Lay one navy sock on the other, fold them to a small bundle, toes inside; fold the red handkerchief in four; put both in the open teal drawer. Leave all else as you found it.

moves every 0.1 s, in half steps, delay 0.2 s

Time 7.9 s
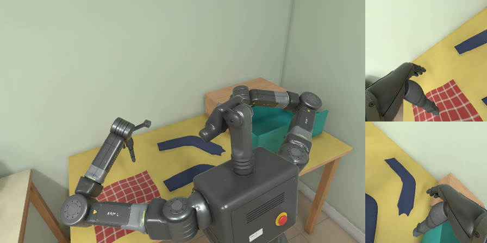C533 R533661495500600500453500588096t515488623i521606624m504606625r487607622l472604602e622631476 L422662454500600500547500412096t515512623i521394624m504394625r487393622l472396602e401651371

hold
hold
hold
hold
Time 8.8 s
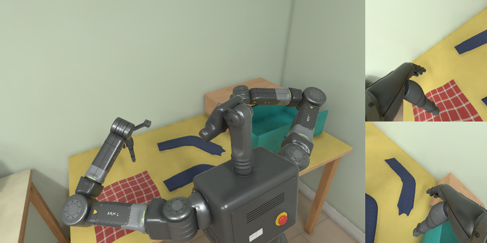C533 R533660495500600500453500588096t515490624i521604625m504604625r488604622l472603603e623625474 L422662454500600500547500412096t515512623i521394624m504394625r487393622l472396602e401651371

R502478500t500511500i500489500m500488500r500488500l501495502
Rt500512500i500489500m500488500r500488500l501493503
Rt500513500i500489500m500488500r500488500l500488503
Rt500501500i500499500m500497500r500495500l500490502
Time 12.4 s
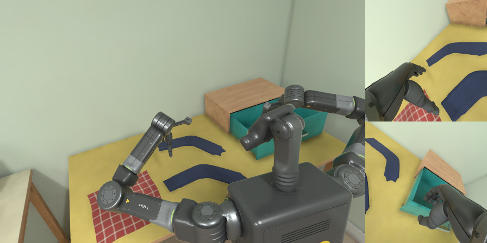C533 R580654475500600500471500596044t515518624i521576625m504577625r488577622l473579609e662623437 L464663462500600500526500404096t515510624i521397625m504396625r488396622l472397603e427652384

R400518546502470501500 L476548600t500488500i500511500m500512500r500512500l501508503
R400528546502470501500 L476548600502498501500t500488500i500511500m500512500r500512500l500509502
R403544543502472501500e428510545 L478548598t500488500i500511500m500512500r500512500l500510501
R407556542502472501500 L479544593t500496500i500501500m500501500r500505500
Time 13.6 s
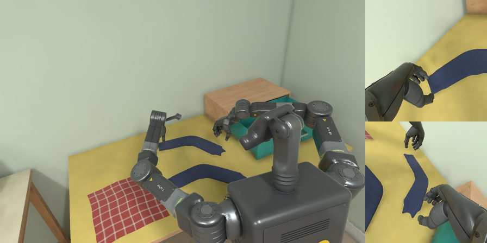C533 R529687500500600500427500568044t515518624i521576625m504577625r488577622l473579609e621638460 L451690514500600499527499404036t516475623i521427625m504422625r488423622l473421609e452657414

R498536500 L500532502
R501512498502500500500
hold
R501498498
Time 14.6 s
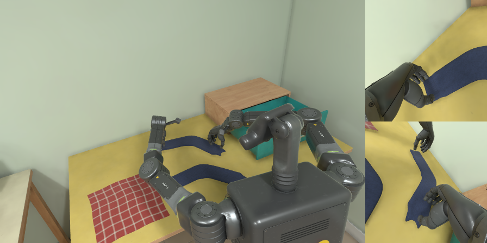C533 R525698501500600501424500565044t515518624i521576625m504577625r488577622l473579609e619643460 L450698518500600500527500404045t515483624i521423625m504424625r488423622l473421609e455659416

hold
R502512500 L501512498502498500500
R501526498 L501526498
R501534498 L501536498
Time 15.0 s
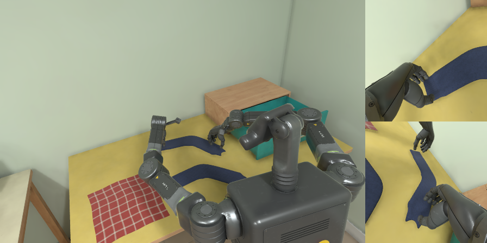C533 R525698501500600501424499565044t515518624i521576625m504577625r488577622l473579609e619643460 L450698517500600500527500404045t515483624i521423625m504424625r488423622l473421609e454660415

R500530498 L500532498
R501520498 L501518498
hold
L501498498
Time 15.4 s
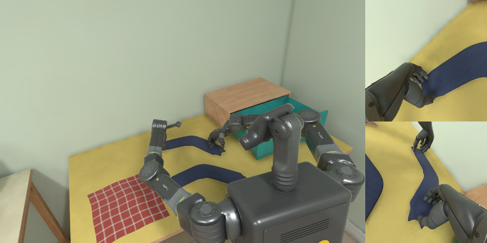C533 R525705501500600500424500565044t515518624i521576625m504577625r488577622l473579609e618646461 L450705518500600501528501404045t515483624i521423625m504424625r488423622l473421609e455663415

hold
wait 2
R502502500 L501500498
R502504500 L501502498
L501502498
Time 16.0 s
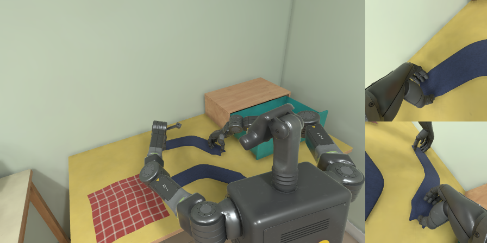C533 R525706501500600500424500565044t515518624i521576625m504577625r488577622l473579609e618646460 L450706518500600501528501404045t515483624i521423625m504424625r488423622l473421609e455663415

R501502498
R501502498498500500500
Li500501500
hold
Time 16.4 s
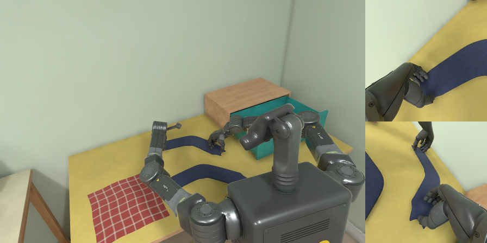C533 R525706501499600501424499565044t515518624i521576625m504576625r488577622l473579609e618647460 L450706517500600501528501404044t515483624i521423625m504424625r488423622l473421609e455663415

R501502498500500500500
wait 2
L501502498
Rt500503500i500498500m500498500r500497500l500497500 Lt500497500i500503500m500502500r500503500l500503500
Rt500505500i500496500m500495500r500495500l500495500 Lt500495500i500505500m500505500r500505500l500505500
Ri500496500r500495500l500495500 Lr500505500l500505500
Rt500504500i500496500m500496500r500495500l500495500 Lt500496500i500505500m500504500r500505500l500505500
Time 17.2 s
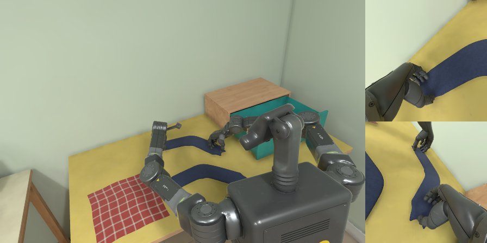C533 R525706501499600500424499565042t515519624i521575625m504576625r488575622l472577609e619647460 L450706518500600501528501404042t515482624i521425625m504425625r488425622l472423609e455664415

Rt500504500i500496500m500496500r500495500l500495500 Lt500496500i500505500m500504500r500505500l500505500
Ri500496500m500496500r500495500l500495500 Lt500496500i500505500m500504500r500505500l500505500
Rt500504500i500496500m500496500r500495500l500495500 Lt500496500i500505500m500504500r500505500l500505500
Rt500504500i500496500m500496500r500495500l500495500 Lt500496500i500505500m500504500r500505500l500505500
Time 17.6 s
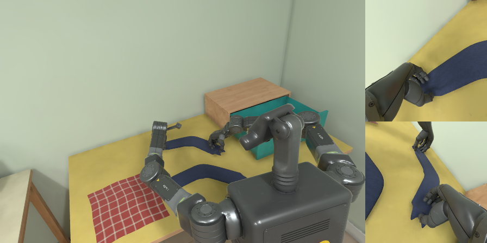C533 R525706501499600500424499565032t515523624i521570625m504570625r488569622l472570609e619647460 L450706518500600501528501404031t515477624i521431625m504431625r488432622l472429609e455664415

Rt500504500i500496500m500496500r500495500l500495500 Lt500496500i500505500m500504500r500505500l500505500
Rt500504500i500496500m500496500r500495500l500495500 Lt500495500i500505500m500504500r500505500l500505500
Rt500505500i500496500m500496500r500495500l500495500 Lt500495500i500505500m500504500r500505500l500505500
Rt500505500i500496500m500496500r500494500l500495500 Lt500495500i500505500m500504500r500505500l500505500
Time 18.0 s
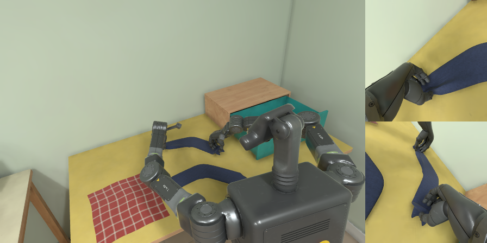C533 R525706501499600500424499565023t515527624i521565625m504565625r488562622l472564609e619647460 L450706518500600501528501404022t515473624i521437625m504436625r488438622l472436609e455663415

Rt500505500i500496500m500496500r500494500l500495500 Lt500495500i500505500m500504501r500505500l500505500
Rt500505500i500496500m500496500r500494500l500495500 Lt500495500i500506500m500504501r500505500l500505500
Rt500505500i500496500m500496500r500494500l500495500 Lt500494500i500506500m500505500r500505500l500505500
Rt500505500i500496500m500496500r500494500l501495500 Lt500494500i500506500m500505500r500506500l500505500
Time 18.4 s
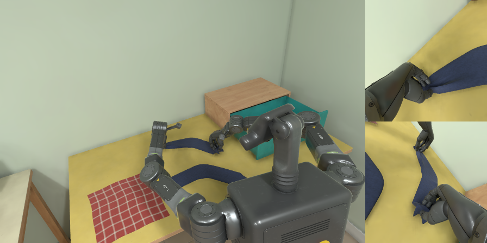C533 R525706501499600500424499565013t515533624i521560625m504561625r488555622l472558609e619647460 L450706518500600501528501404011t515468625i521442626m504441625r488444622l472442609e455663415

Rt500505500i500495500m500495500r500494500l501494500 Lt499494500i500506499m500505500r500506500l501505500
R501504498t500505500i500495500m500495500 Lt499493499i500507498m500505500r500505500l501505500
Rt500506500i500495500m500495500 Lt499492499m500505500
Rt500507500i500494500m500495500 Lt500496499m500506500
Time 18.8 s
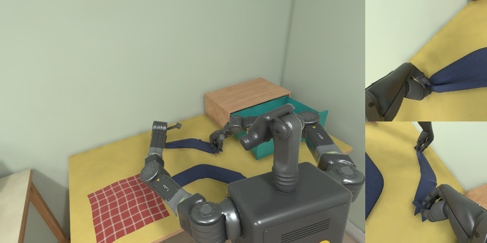C533 R525706501499600500424499565003t515538625i521555625m504556625r487548622l472551609e618647460 L450706518500600501528501404001t515464625i521448626m504447626r488451622l472448609e455663415

Rt500508499i500493499m500495500 Lt500490497m500502499
Rt499503498i500493498m500494499 Lt502477492i498511496m500505497
Rt499505498i500494498m500496499 Lt503466485i498517493m501507495
Rt501520494i499489496m500494497 Lt504463482i498519491m501509495
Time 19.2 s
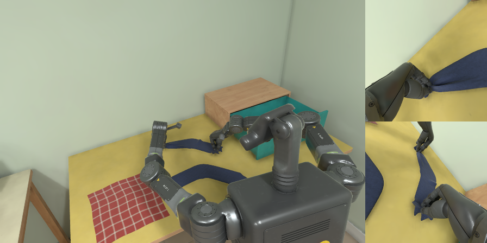C533 R525706501499600501424499565000t516539626i521554627m504553626r488547622l473549609e618647460 L450706518500600501528501404000t515464626i522449626m504450626r488453622l473451609e455663415

Rt503533488i498485494m501492496 Li499520491
Rt504541482i497480491m501490495
Lt504464483
hold
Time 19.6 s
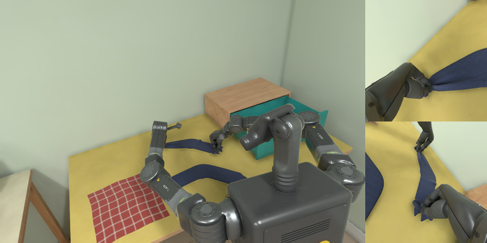C533 R525706501499600500424499565000t515540626i521551626m504551626r488546622l473549609e618647460 L450706518500600501528501404000t515462625i521448626m505450625r488453622l473451609e455663415

hold
hold
R503478495 L501476494
R502450491 L500448490
R501420487 L499418488e483462496
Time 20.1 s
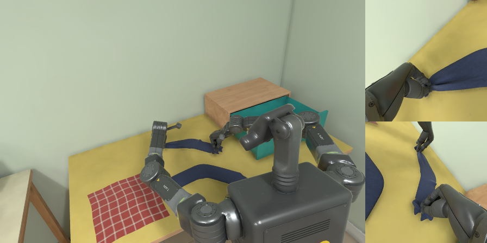C533 R525705501499600500424500565000t515541626i522551626m504551626r488546622l473549609e619646460 L450705517500600501528501404000t515462625i521448626m505450625r488453622l473451609e455663415

R502408483 L503408485
R503414485 L503414485
R502430489 L504430489
R501460494 L501458494
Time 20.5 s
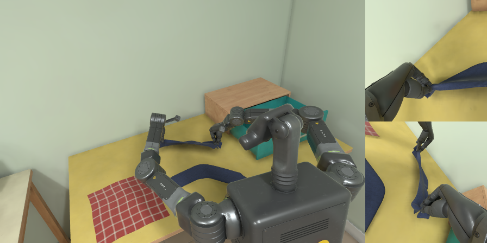C533 R525689499499600500424499565000t515541626i522551626m504551626r488546622l473549609e620638460 L450689515500600501528501404000t515462625i521448626m505450625r488453622l473451609e451656414

hold
hold
R502498500
hold
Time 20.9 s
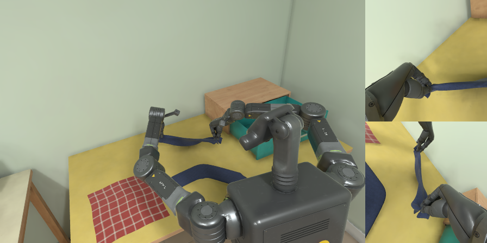C533 R525684498499600500424499565000t515541626i522551626m504551626r488546622l473549609e620636460 L450684515500600501528501404000t515462625i521448626m505450625r488453622l473451609e451654414

hold
hold
hold
R510498481500496500500e512494497 L510498471500496500500
R518498463500492500500 L519498440500492500500
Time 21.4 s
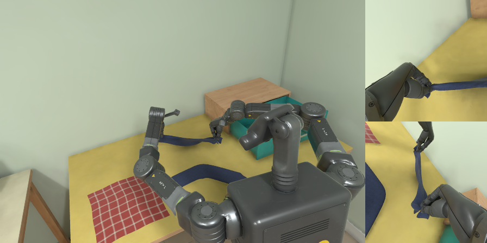C533 R525684498499600500424499565000t515541626i522551626m504551626r488546622l473549609e620636460 L450684515500600501528501404000t515462625i521448626m505450625r488453622l473451609e451654414

R528496446500488500500 L525498412500488500500
R532498435500486500500 L529496397500486500500
R536498432500486500500 L534496389500486500500e446514435
R534498433500486500500 L534498389500486500500e453508439
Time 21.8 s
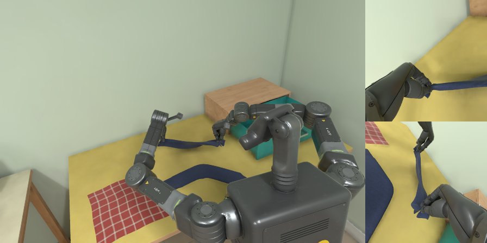C533 R530684489499600500420499559000t515541626i522551626m504551626r488546622l473549609e628635458 L454684500500600501535501406000t515462625i521448626m505450625r488453622l473451609e441658403

R534498433500484500500 L534500389498486499500e460506444
R534500433498484500500 L534500389498484499500
R534504433498486500500 L532504392498486499500
R530510434500488500500 L528510399498488500500
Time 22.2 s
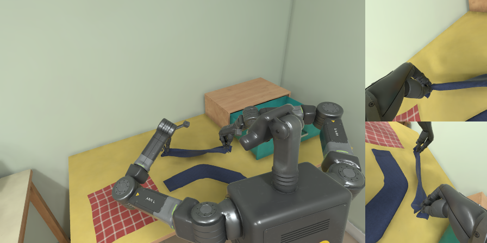C533 R537684476499600500414499551000t515541626i522551626m504551626r488546622l473549609e637635455 L461684478500600502544501410000t515462625i521448626m505450625r488453622l473451609e432660391

R520524436500492498500 L520524411498492500500
R513536442498494499500 L514534427500494500500
R506544447 L506544439
R503546452 L503544450
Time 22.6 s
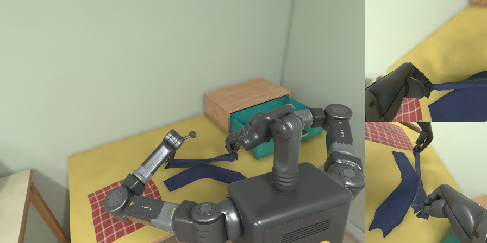C533 R541688463499600500411499545000t515541626i522551626m504551626r488546622l473549609e642638454 L466689461499600502550502413000t515462625i521448626m505450625r488453622l473451609e428663381

R501546452e495518503 L501546452498500499500
R501546452 L503546452
R502542454 L502542454
R503540458r500501500 L503538458t504465483i498520491
